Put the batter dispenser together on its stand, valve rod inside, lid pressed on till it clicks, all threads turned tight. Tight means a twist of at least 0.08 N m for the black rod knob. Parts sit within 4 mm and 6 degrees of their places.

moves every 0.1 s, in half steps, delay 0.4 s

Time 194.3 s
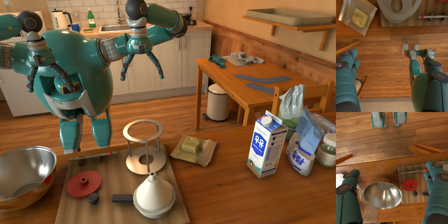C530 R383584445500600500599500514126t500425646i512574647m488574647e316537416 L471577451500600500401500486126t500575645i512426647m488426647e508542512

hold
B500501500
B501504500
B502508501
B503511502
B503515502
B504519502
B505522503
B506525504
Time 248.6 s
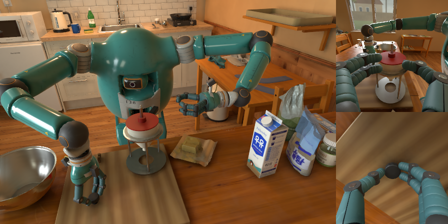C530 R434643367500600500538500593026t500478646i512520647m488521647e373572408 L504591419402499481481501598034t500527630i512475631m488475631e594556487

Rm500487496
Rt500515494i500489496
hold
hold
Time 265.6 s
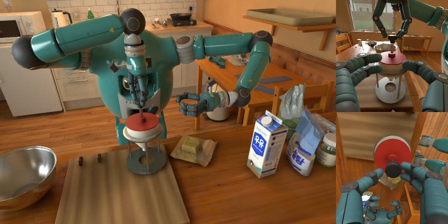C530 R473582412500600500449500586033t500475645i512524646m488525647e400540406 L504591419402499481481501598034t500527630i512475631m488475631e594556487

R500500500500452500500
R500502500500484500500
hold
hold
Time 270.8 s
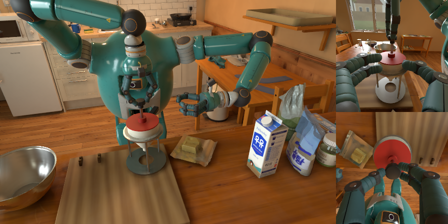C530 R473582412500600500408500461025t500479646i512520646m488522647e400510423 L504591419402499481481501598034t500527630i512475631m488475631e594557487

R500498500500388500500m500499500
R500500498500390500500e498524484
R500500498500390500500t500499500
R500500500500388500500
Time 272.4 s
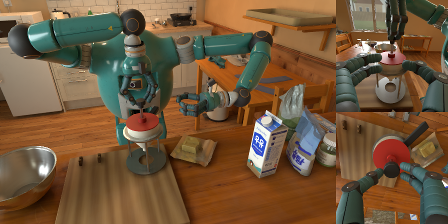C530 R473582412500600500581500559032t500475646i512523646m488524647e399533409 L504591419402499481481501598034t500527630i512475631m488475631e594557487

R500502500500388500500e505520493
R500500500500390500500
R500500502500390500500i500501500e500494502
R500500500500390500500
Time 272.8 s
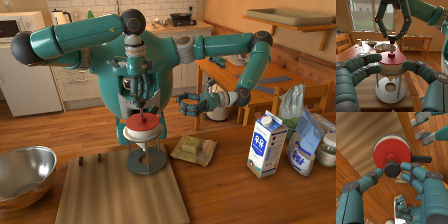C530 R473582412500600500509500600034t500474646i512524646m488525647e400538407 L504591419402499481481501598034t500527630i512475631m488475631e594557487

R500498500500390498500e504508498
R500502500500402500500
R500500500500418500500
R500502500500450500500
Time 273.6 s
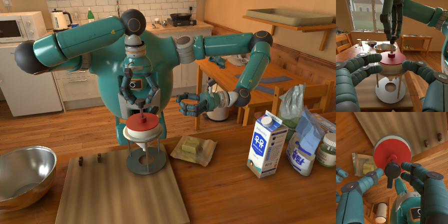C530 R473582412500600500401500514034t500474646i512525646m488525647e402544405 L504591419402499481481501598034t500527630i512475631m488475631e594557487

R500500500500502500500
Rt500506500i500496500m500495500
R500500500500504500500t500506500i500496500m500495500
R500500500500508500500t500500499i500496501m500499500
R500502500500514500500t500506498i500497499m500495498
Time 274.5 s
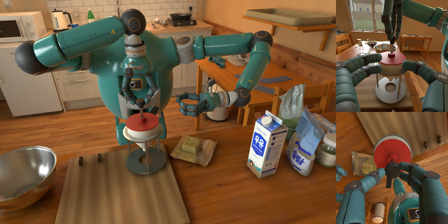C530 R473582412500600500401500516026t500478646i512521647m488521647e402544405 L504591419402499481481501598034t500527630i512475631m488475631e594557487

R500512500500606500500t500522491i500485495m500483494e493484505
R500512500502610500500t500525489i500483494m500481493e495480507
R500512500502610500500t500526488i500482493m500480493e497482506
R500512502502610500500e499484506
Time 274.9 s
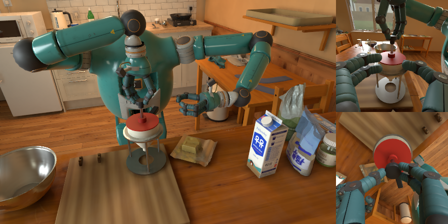C530 R473583412500600500419500559023t500480645i512520646m488520646e401542406 L504591419402499481481501598034t500527630i512475631m488475631e594557487

R500512502500612502500e495482507
R502512502502610502500e499484506
R502512502502610500500e499480508
R502512502500610500500
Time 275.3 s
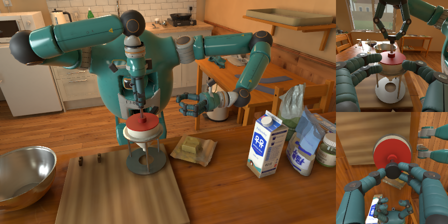C530 R473583412500600500488500599022t500480645i512519645m488520646e399538407 L504591419402499481481500598034t500527630i512475631m488475631e594557487

R502512502500610500500
R502512500502610500500e497482508
R504512500502610500500e501480510
R504512500502610500500e501480510
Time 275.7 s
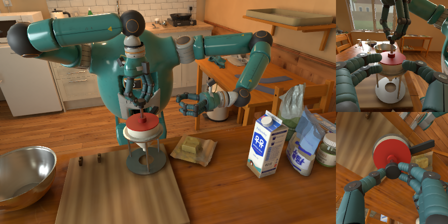C530 R472583412500600500566500575022t500480645i512519645m488519646e399533409 L504591419402499481481501598034t500527630i512475631m488475631e594557487

R502512500502610500500e503482510
R502512500500610500500e501478512
R502512498500610500500e502476514
R502512498502610500500e501480512
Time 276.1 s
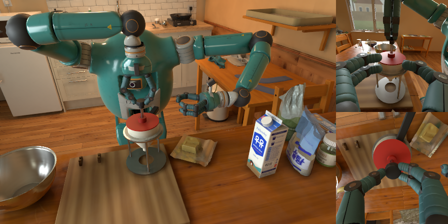C530 R473583413500600499600500501022t500480645i512519645m488520646e398528412 L504591420402499481481500598034t500527630i512475631m488475631e594557487

R502512498502610500500e505482511
R502512498500610500500e504478514
R502512498500612500500e506476515
R500512498500612500500e506476517
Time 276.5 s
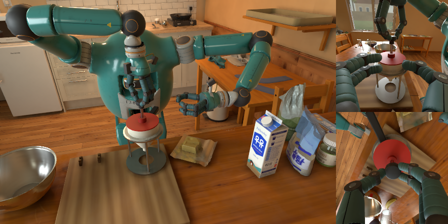C530 R473583413500600500568500427022t500480645i512519645m488520646e398522415 L504591420402499481481501598034t500527630i512475631m488475631e594557487

R500512498500610500500
R500512498502610500500e502494504
R500512498502610502500
R500512496500608502500
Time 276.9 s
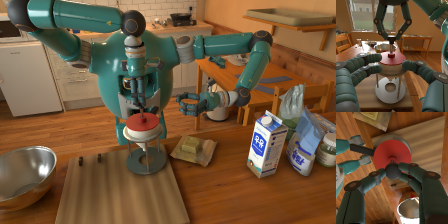C530 R473583413500600500491500400022t500481645i512519645m488520646e399516418 L504591420402499481481501598034t500527630i512475631m488475631e594556487

R500512498500598500500
R498512498500584500500e506482517
R498512498500550500500e505488511
Re504498502
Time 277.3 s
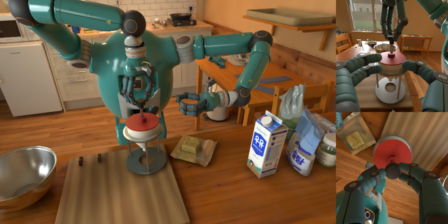C530 R473583413500600500421500439022t500481645i512519645m488520646e400513421 L504591419402499481481501598034t500527630i512475631m488475631e594556487

hold
hold
R500506498502476502500t500519492i500486495m500485495
R500502500502450502500t500507498i500495499m500495499
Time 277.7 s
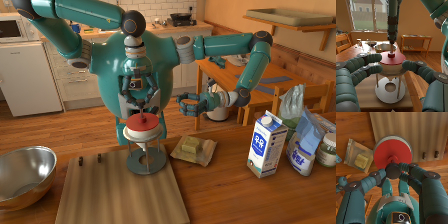C530 R473583413500600499401500485022t500481645i512519645m488520646e401509424 L504591420402499481481501598034t500527630i512475631m488475631e594557487

R500502500500420500500t500499500i500501500m500501500e492518485
R498502500500396498500t500498500i500502500m500502500
R500502500500386500500t500497500i500503500m500503500
R500502498500386500500e496526480
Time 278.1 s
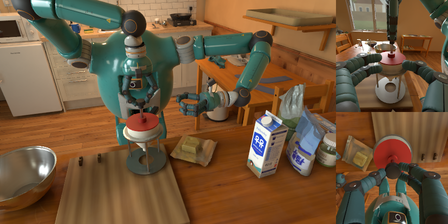C530 R473583413500600500404500473022t500480645i512520645m488520646e401509424 L504591419402499481481501598034t500527630i512475631m488475631e594557487

R500500498500388498500
R500498500500388498500i500499500
R500498500500386500500e500528482
R500498500500388500500
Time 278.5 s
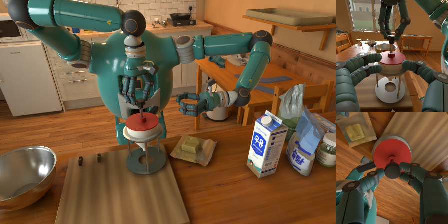C530 R473583413500600500449500414029t500477645i512523646m488523646e399515419 L504591419402499481481501598034t500527630i512475631m488475631e594557487

R500500500500386500500e500524486
R500502500500386500500
R502500500500388500500
R500500500500386500500e503524488
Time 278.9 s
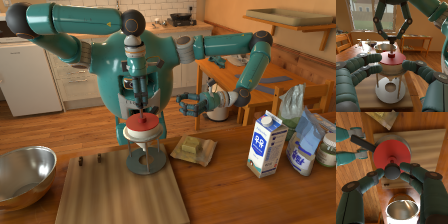C530 R473582413500600500532500405030t500476645i512522646m488524646e398521415 L504591419402499481481501598034t500527630i512475631m488475631e594557487

R500500500500386500500
R500502500500386500500e501520490
R500502500500388500500
R500500500500388500500
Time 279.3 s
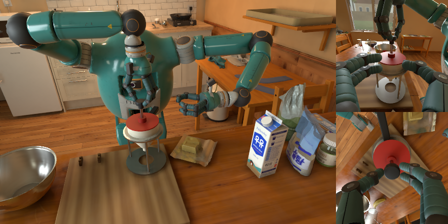C530 R473582413500600500592500462030t500476645i512522646m488524646e398527412 L504591419402499481481501598034t500527630i512475631m488475631e594557487

R500500500500386500500t500501499e503524490
R502500500500388498500
R502500500500386500500
R500502500498388500500e503518494
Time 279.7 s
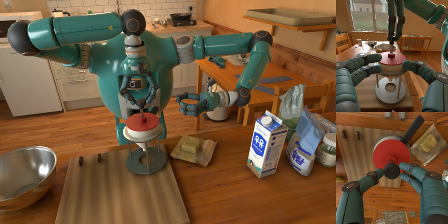C530 R473582413500600500589500545030t500476645i512522646m488524646e399531410 L504591419402499481481501598034t500527630i512475631m488475631e594556487

R500500500500386500500
R500500500500390500500t500499501
R500500500500400500500
R500502500500414500500i500501500e500506498
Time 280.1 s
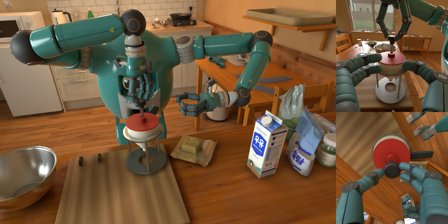C530 R473582412500600500524500597029t500476644i512522646m488524646e400537407 L504591419402499481481500598034t500527630i512475631m488475631e594556487

R500500500500450500500
R500500500500484500500
hold
R500500500t500499500i500501500m500501500
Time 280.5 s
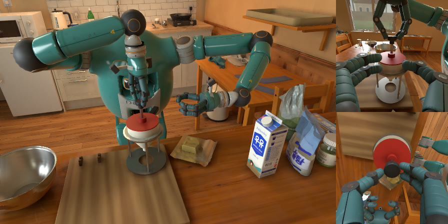C530 R473582413500600500448500585030t500476645i512522646m488524646e401542406 L504591419402499481481501598034t500527630i512475631m488475631e594557487

Rt500504500i500498501m500496500
R500498500i500497501
R500498500500502500500t500504500m500496500
R500498500t500499500i500500499m500496500
R500498500500504500500t500499500i500500499m500496500
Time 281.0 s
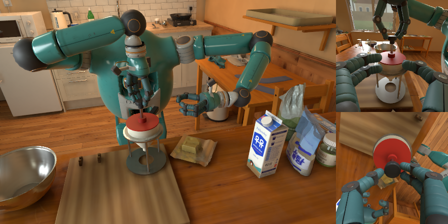C530 R473583412500600500436500577031t500475645i512523646m488524646e401542406 L504591419402499481481500598034t500527630i512475631m488475631e594556487

R500500500500508500500m500495500
R498500500500514500500t500505498i500497499m500498499
R498504500500530500500t500512496i500492498m500494497e494492503
R500506500500552500500t500514495i500491498m500493497
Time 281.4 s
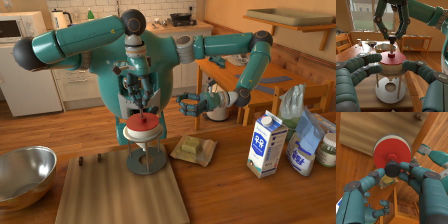C530 R473582413500600500437500577027t500478646i512522647m488520646e401542406 L504591419402499481481501598034t500527630i512475631m488475631e594556487

R500508500500578500500t500515495i500490497m500490496
R500512500500598500500t500516494i500488497m500488496e497482506
R500516500500610502500t500518493i500486496m500486495e493480507
R500520500500612502500t500521492i500484495m500485495e493486505
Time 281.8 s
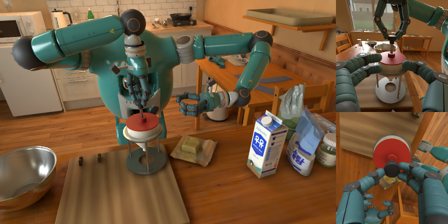C530 R473582412500600500447500585024t500478645i512521646m488518646e400541406 L504591419402499481481500598034t500527630i512475631m488475631e594557487

R500524500502612500500t500523490i500482494m500483494e495488505
R498528500502610500500t500525489m500482493e495490505
R498528502502610502500i500482494e498490504
R500526502502612502500e498490504
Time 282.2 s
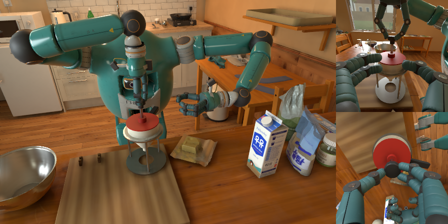C530 R473583412500600499514500599022t500479644i512520645m488517645e399536408 L504591419402499481481501598034t500527630i512475631m488475631e594557487

R500526502502612502500e501488506
R500528502504612502500e501488506
R500526502504610502500e503488506
R502526502502612502500e503484508
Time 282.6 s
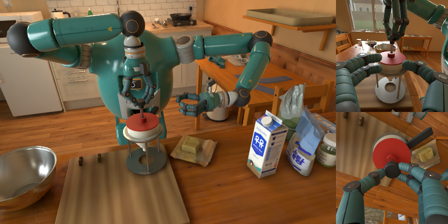C530 R473583412501600499583500556021t500480644i512520645m488517645e398532410 L504591420402499481481501598034t500527630i512475631m488475631e594557487

R502528502502612502500e505486507
R502528502502610502500e503486508
R504528502502612502500e505482509
R504528502502612502500e505480511
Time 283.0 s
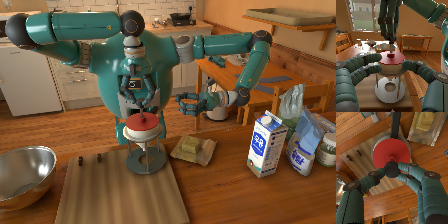C530 R472583412501600499597499475022t500480644i512520645m488517645e398527412 L504591420402499481481501598034t500527630i512475631m488475631e594557487

R502528500502612502500
R502528500502612502500
R502528500502612502500e510482513
R502528498502612502500e512478515
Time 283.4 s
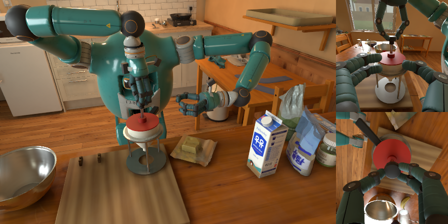C530 R473583412501600499545499411022t500480644i512520645m488517645e398521415 L504591420402499481481501598034t500527630i512475631m488475631e594556487

R502528498502614502500e512478515
R502528496502610502500e514480514
R502528496502600502500e514484514
R500528496502586502500e512486513
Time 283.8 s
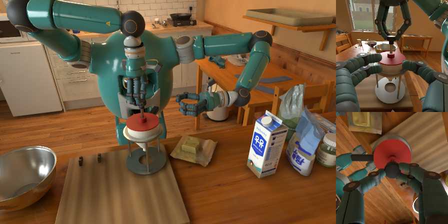C530 R473583413501600499464500407022t500480644i512520645m488517645e399516419 L504591420402499481481501598034t500527630i512475631m488475631e594557487

R500528496502552502500
hold
hold
hold
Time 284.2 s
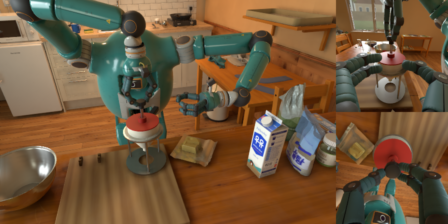C530 R473583413501600499408500461022t500480644i512520645m488517645e401510424 L504591420402499481481501598034t500527630i512475631m488475631e594557487

hold
hold
hold
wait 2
R498522496t500514495i500489497m500490497
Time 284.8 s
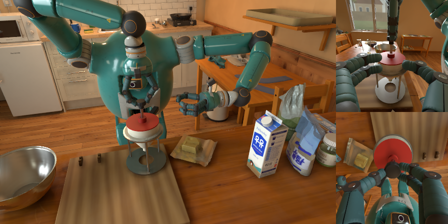C530 R473583413500600499402500483022t500480644i512520645m488517645e401508425 L504591420402499481481501598034t500527630i512475631m488475631e594557487

R498518496t500501500i500499500m500499500
R498512496t500499500i500501500m500501500
R498506496t500498500i500502500m500502500
R500500498t500497500i500503500m500503500
R500492498t500493501i500507501m500510501
R500478498t500485501i500514501m500518501
R496464500500498500500t500488501i500511501m500514501
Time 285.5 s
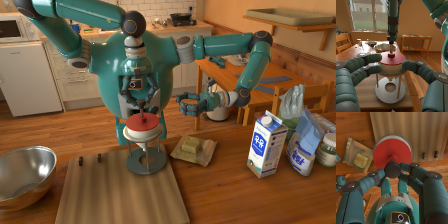C530 R473583413500600500401500483025t500478644i512522645m488519645e401508425 L504591419402499481481501598034t500527630i512475631m488475631e594557487

R478452503500492500500
R460448501500486500500e450504500
R434456502500476500500e426522491
R414466502500470500500e410530493
